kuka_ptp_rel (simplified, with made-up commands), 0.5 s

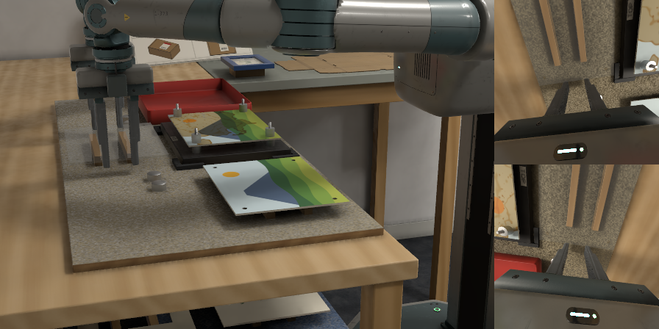R joints 99 14 -104 55 -77 86 -51, 774 -124 41, 0 -1 -100, 100 0 0, 40. L joints 96 16 -95 56 96 -91 -50, 773 140 40, 0 1 -100, -100 0 0, 40. Torso joints 580. Base. Camera 882 1459 452, -24 -92 -31, -97 26 -1

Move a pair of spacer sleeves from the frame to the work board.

R: PTP_REL {A1 3.83, A2 1.16, A3 1.22, A4 1.89, A5 1.49, A6 3.73, A7 0.81}
R: GRIP(37.1)
L: PTP_REL {A1 4.02, A2 0.87, A3 0.43, A4 1.60, A5 2.33, A6 -3.43, A7 0.77}
L: GRIP(36.6)
SET_torso({t1 -1.2})
